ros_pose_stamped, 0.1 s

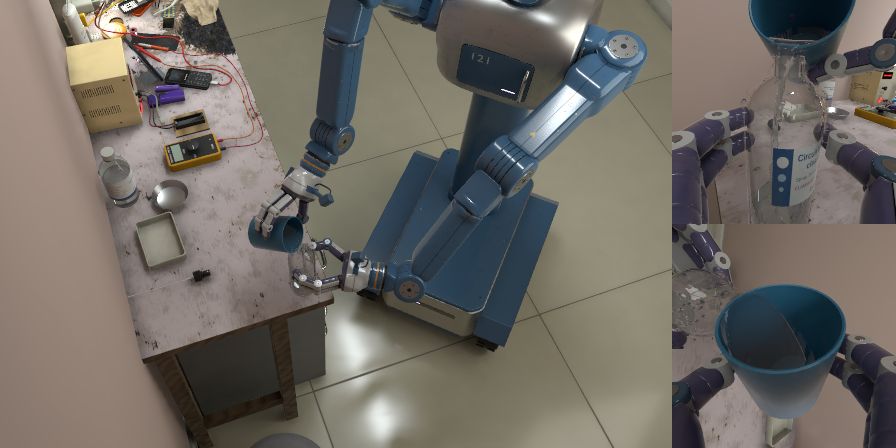R 650 -285 194, 79 -18 -59, 52 -33 79, 66, tips 0 -43 145, 12 41 147, -12 41 147. L 650 -227 111, 27 -96 6, -96 -27 0, 50, tips 0 34 145, 12 -33 146, -12 -33 146. Camera 1338 167 1507, -49 -22 -84, -43 90 1
right_pose: {position: {x: 0.6497, y: -0.2854, z: 0.1940}, orientation: {x: 0.750, y: 0.482, z: 0.320, w: 0.323}}
right_gripper: {position: 0.0662}
right_thumb: {thumb_x: 0.0000, thumb_y: -0.0427, thumb_z: 0.1454}
right_index: {index_x: 0.0115, index_y: 0.0408, index_z: 0.1465}
right_middle: {middle_x: -0.0115, middle_y: 0.0406, middle_z: 0.1466}
left_pose: {position: {x: 0.6499, y: -0.2271, z: 0.1110}, orientation: {x: 0.547, y: -0.414, z: 0.579, w: 0.440}}
left_gripper: {position: 0.0500}
left_thumb: {thumb_x: 0.0000, thumb_y: 0.0341, thumb_z: 0.1450}
left_index: {index_x: 0.0115, index_y: -0.0330, index_z: 0.1461}
left_middle: {middle_x: -0.0115, middle_y: -0.0330, middle_z: 0.1461}

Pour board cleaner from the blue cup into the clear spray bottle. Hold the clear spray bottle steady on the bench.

right_pose: {position: {x: 0.6500, y: -0.2851, z: 0.1956}, orientation: {x: 0.746, y: 0.485, z: 0.315, w: 0.331}}
right_gripper: {position: 0.0515}
right_thumb: {thumb_x: 0.0000, thumb_y: -0.0207, thumb_z: 0.1415}
right_index: {index_x: 0.0115, index_y: 0.0223, index_z: 0.1436}
right_middle: {middle_x: -0.0115, middle_y: 0.0241, middle_z: 0.1444}
left_pose: {position: {x: 0.6499, y: -0.2272, z: 0.1109}, orientation: {x: 0.547, y: -0.414, z: 0.579, w: 0.440}}
left_gripper: {position: 0.0353}
left_thumb: {thumb_x: 0.0000, thumb_y: 0.0138, thumb_z: 0.1397}
left_index: {index_x: 0.0115, index_y: -0.0185, index_z: 0.1432}
left_middle: {middle_x: -0.0115, middle_y: -0.0185, middle_z: 0.1432}
